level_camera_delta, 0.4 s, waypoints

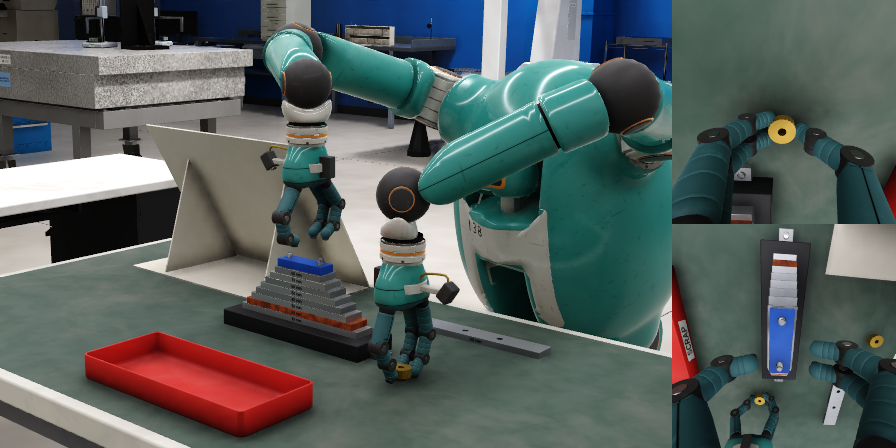R -39 355 1502, 1 100 1, 56 -1 83, 47, tips 0 -33 129, 12 32 131, -12 31 130. L 90 483 1321, 0 100 -1, -64 -1 -77, 18, tips 0 18 145, 12 -17 146, -12 -17 146. Base. Camera 499, 0 21 98, 100 -1 0

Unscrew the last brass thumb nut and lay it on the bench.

R498581499500512500499t500500500i500500500m500500500 L500501500500500500485t500486495i500511496m500510496 B500500500
